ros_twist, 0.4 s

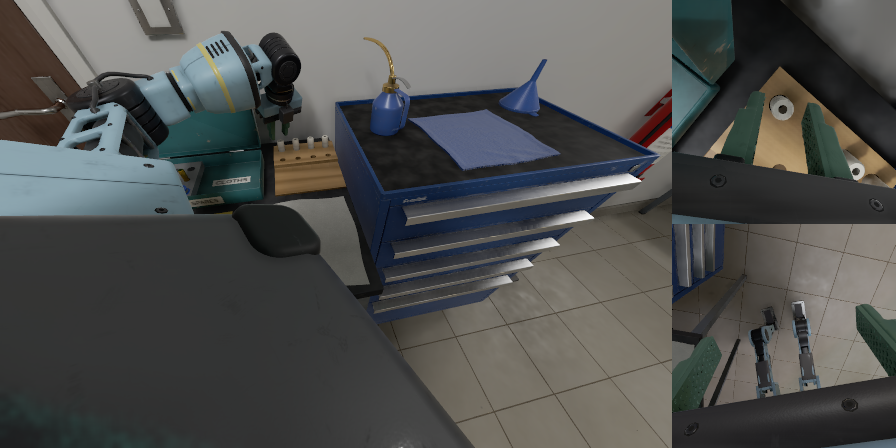R 499 -118 346, 1 0 -100, 0 -100 0, 110. L 410 682 74, -2 39 -92, 100 7 1, 32. Base. Head 54 49. Camera 177 63 395, 38 54 -75, 81 -58 0

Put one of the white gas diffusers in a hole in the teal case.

right_twist: {linear: {x: 0.000, y: 0.000, z: 0.000}, angular: {x: 0.00, y: 0.00, z: 0.00}}
right_gripper: {position: 0.110}
left_twist: {linear: {x: 0.001, y: 0.000, z: -0.007}, angular: {x: 0.00, y: 0.00, z: 0.00}}
left_gripper: {position: 0.032}
cmd_vel: {linear: {x: 0.000, y: 0.000}, angular: {z: 0.000}}
head: {pan: 0.00, tilt: 0.00}
